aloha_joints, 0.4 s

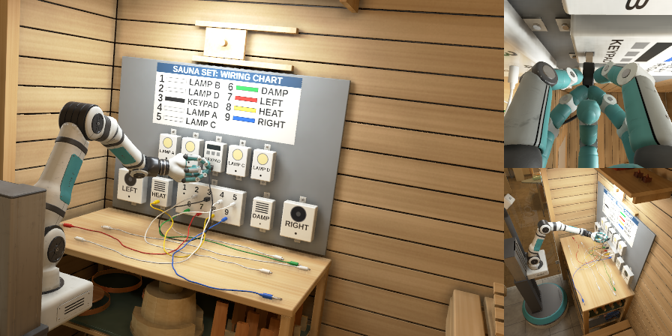R joints -7 23 98 70 -61 1, 766 -117 266, 67 -74 0, -60 -54 59, 18, tips 0 -24 147, 24 -8 147, 4 4 144, 13 -17 93, -5 -4 144. Torso joints 588. Base. Camera -892 -927 609, 92 35 -17, 37 -92 11
[-0.125, 0.403, 1.717, 1.214, -1.058, 0.012, 0.11, 0.000, -0.024, 0.147, 0.024, -0.008, 0.147, 0.004, 0.004, 0.144, 0.013, -0.017, 0.093, -0.005, -0.004, 0.144, 0.588, 0.000, 0.000, 0.000]

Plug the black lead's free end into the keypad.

[-0.131, 0.410, 1.704, 1.219, -1.060, 0.005, 0.12, 0.000, -0.025, 0.147, 0.024, -0.008, 0.147, -0.004, -0.005, 0.136, 0.013, -0.017, 0.094, 0.006, 0.002, 0.136, 0.588, 0.000, 0.000, 0.000]
